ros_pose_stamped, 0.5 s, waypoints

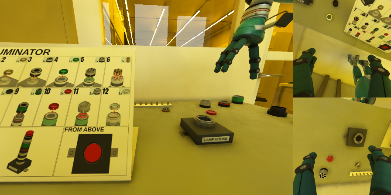R 372 -446 204, 0 15 -99, 17 97 15, 126, tips 0 -75 146, 12 74 147, -12 74 147. L 361 328 308, 24 0 -97, 0 -100 0, 126, tips 0 75 145, 12 -74 147, -12 -74 147. Base. Camera 191 -38 192, 89 -39 -22, -40 -91 0
right_pose: {position: {x: 0.3719, y: -0.4458, z: 0.2037}, orientation: {x: -0.088, y: -0.993, z: -0.077, w: 0.005}}
right_gripper: {position: 0.1261}
right_thumb: {thumb_x: 0.0000, thumb_y: -0.0749, thumb_z: 0.1456}
right_index: {index_x: 0.0115, index_y: 0.0736, index_z: 0.1467}
right_middle: {middle_x: -0.0115, middle_y: 0.0736, middle_z: 0.1467}
left_pose: {position: {x: 0.3614, y: 0.3285, z: 0.3084}, orientation: {x: -0.993, y: 0.002, z: -0.120, w: 0.001}}
left_gripper: {position: 0.1261}
left_thumb: {thumb_x: 0.0000, thumb_y: 0.0751, thumb_z: 0.1454}
left_index: {index_x: 0.0115, index_y: -0.0741, index_z: 0.1465}
left_middle: {middle_x: -0.0115, middle_y: -0.0741, middle_z: 0.1465}
base: {forward: 0.0000, left: 0.0000, turn_left: 0.000}

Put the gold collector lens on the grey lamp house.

right_pose: {position: {x: 0.4315, y: -0.4111, z: 0.2008}, orientation: {x: -0.089, y: -0.994, z: -0.054, w: 0.014}}
left_pose: {position: {x: 0.3615, y: 0.3286, z: 0.3078}, orientation: {x: -0.993, y: 0.002, z: -0.119, w: 0.001}}
